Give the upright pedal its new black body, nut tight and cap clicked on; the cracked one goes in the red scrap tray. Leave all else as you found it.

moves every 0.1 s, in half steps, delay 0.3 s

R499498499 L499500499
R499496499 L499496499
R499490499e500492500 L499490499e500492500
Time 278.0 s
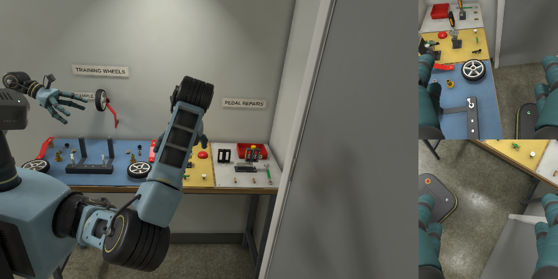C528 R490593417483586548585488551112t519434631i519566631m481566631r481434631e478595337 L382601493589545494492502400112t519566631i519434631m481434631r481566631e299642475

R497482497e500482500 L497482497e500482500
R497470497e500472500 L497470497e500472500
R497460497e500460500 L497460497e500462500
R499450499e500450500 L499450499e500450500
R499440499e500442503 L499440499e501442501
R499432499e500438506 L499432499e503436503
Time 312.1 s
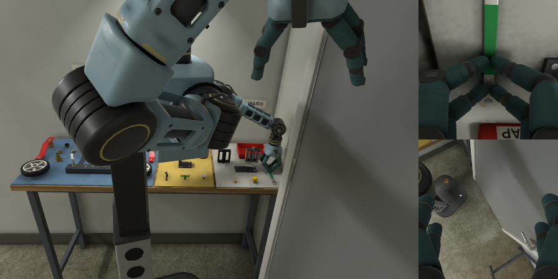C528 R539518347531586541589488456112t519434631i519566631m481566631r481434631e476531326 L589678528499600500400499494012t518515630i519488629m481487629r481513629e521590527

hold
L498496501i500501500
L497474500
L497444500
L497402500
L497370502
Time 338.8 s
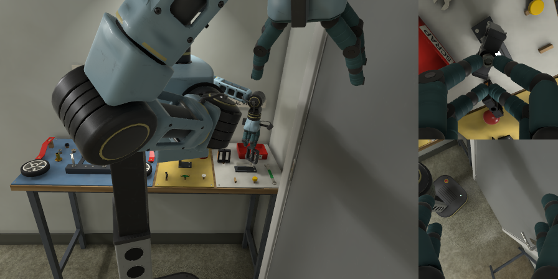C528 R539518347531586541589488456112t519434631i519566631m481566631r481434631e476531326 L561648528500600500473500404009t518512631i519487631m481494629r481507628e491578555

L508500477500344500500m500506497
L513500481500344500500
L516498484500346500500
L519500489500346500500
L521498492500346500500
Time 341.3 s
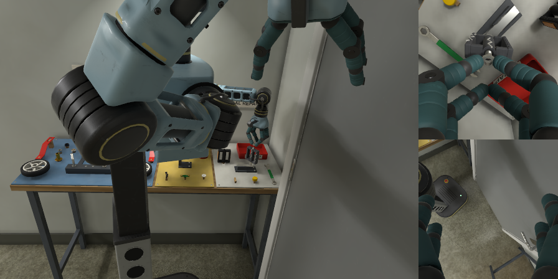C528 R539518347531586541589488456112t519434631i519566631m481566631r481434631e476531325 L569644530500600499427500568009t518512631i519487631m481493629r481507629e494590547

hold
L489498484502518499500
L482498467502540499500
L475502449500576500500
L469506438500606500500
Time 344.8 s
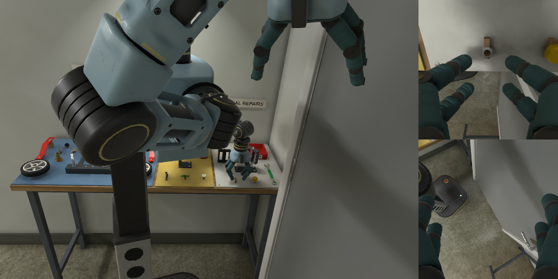C528 R539518347531586541589488456112t519434631i519566631m481566631r481434631e476531325 L546664497501600500600499506035t518526631i519474631m481475631r481525631e490593547

L519436541491588487500
L518460543489614481500
L520472547490626475500
L524482552492630471500
L527488557494630467500
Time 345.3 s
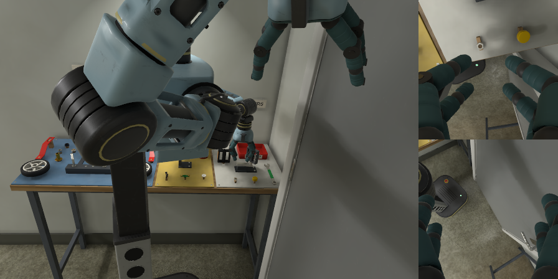C528 R539518347531586541589488456112t519434631i519566631m481566631r481434631e476531325 L549647503505600494594493468035t518526631i519474631m481475631r481526631e487583553

L528490558496630463500
L529492563500630461500
L529494563504628456500
L529494563506628452500
L529494563509626447500
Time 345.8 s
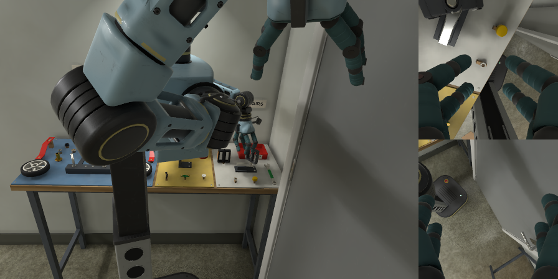C528 R539518347531586541589488456112t519434631i519566631m481566631r481434631e476531325 L555644513515597481533477408036t518526631i519474631m481475631r481526631e479576557

L531494562511624446500
L528496558514616446500
L527496552513602449500
L518496536511572463500
hold
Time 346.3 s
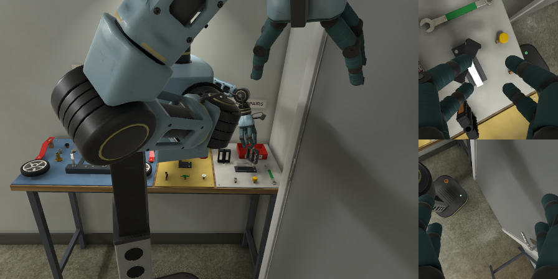C528 R539518347531586541589488456112t519434631i519566631m481566631r481434631e476531325 L561643525525591468447485416036t518526631i519474631m481475631r481526631e475573559

L503498508
L500498503502506496500
hold
hold
hold
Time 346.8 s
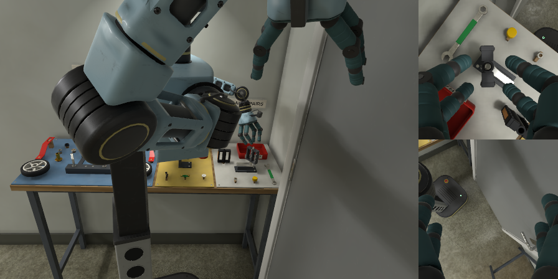C528 R539518347531586541589488456112t519434631i519566631m481566631r481434631e476531325 L563642530529589464422500437036t518526631i519474631m481475631r481526631e475573559

L501518494500496500500e507500500
L503536491499494498500
L506550488499494498500
L506556488t500496500i500505500m500505500r500495500
L506548488
L504538492t500496500i500505500m500505500
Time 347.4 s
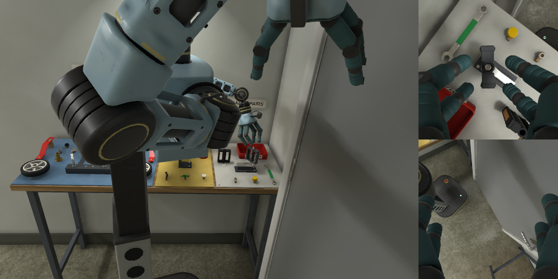C528 R539518347531586541589488456112t519434631i519566631m481566631r481434631e476531325 L564645529530588464423500436036t518526631i519474631m481475631r481526631e476574558

L503522493t500496500i500505500m500505500r500496500
Lt500496500i500505500m500505500r500496500
Lt500496500i500505500m500505500r500496500
Lt500496500i500505500m500505500r500496500
Lt500496500i500505500m500505500r500496500
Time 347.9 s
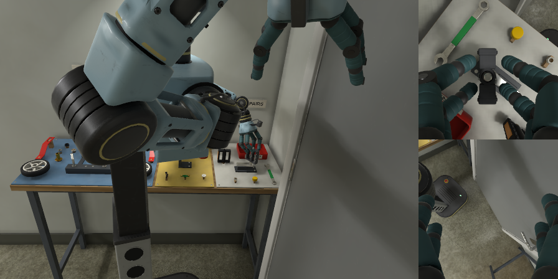C528 R539518347531586541589488456112t519434631i519566631m481566631r481434631e476531325 L565653528531588464424500435024t518520631i519481631m481481631r481520631e478577557

Lt500496500i500505500m500505500r500496500
Lt500501500i500500499m500505500r500496500
Li500500499m500505500r500496500
Lm500500499r500496500
Lm500499500r500496500
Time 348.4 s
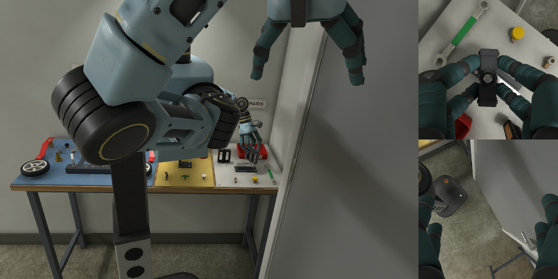C528 R539518347531586541589488456112t519434631i519566631m481566631r481434631e476531325 L565654527531588464424500435015t518516631i519485632m481487631r481514631e478577557

L497498500t500496499i500506498m500507497r500495498
L497486500t500490497i500516494m500517493r500487494
L498470501t500487495i500521491m500522490r500482491
L497442500t500486494i500524488m500522488r500480489
L496418501t500483492i500527485m500523486r500478486
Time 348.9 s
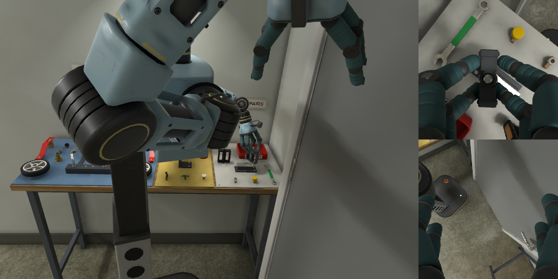C528 R539518347531586541589488456112t519434631i519566631m481566631r481434631e476531325 L565654527531588464424500435015t518516631i519485631m481490631r481510630e478577557

L496398501i500526486m500522487r500478487
L497392502501498502500t501483492i500528485m500524486r500477487
L499406516502484506500t501484493i500526486m500522487r500479488
L502432530502466510500t500482491i500530483m500525484r500476485
L508472553506442515500t500479490i500533480m500528482r500473482
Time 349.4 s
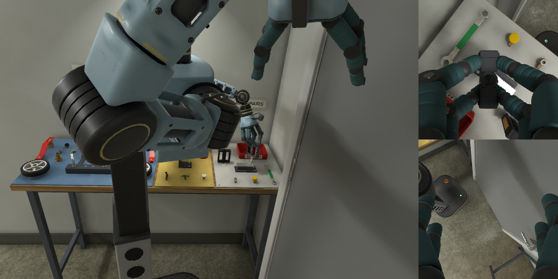C528 R539518347531586541589489456112t519434631i519566631m481566631r481434631e476531325 L566641527531588464424501435012t518514630i519487630m481494630r481507629e475572559

L514506569507420517500t500484493i500526486m500522488r500479488
L514530580509406516500t500482491i500530482m500525484r500476485
L517540583510398510500t500479489i500533479m500528481r500473482
L516544586509396506500t500477488i500536476m500531478r500470479
L516544586509396499500
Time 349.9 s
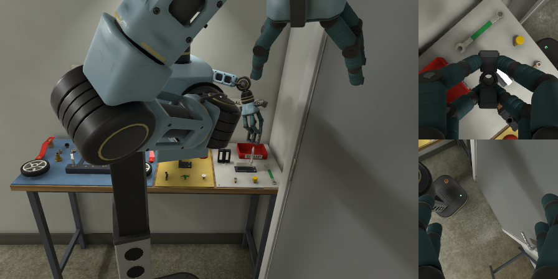C528 R539518347531586541589488456112t519434631i519566631m481566631r481434631e476531325 L567632536533592477449497414012t518514630i519487630m481494630r481507629e474569560

L514546587507396493500
L515546587507396485500
L514552580506402481500
L513558571507414478500
L509566548506440484500
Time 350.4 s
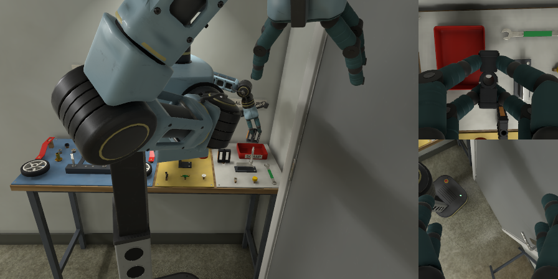C528 R539518347531586541589488456112t519434631i519566631m481566631r481434631e476531325 L570641554536593507516501401011t518514630i519487630m481494630r481507629e477572559

L504568527e519526489
L500552510
hold
L498512501502498499500
Lt500482492i500529483m500524485r500477486
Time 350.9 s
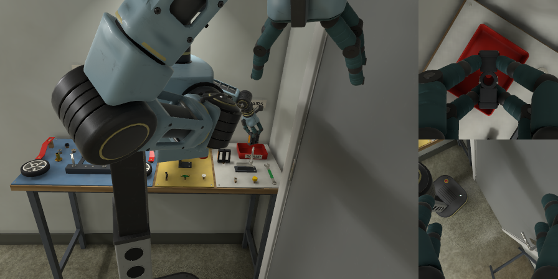C528 R539518347531586541589488456112t519434631i519566631m481566631r481434631e476531325 L572653565537589527558500419011t518514630i519487630m481494630r481507629e480578557

L499500498t500484493i500527485m500521488r500480488
hold
L499502498
L499520498
L497540500
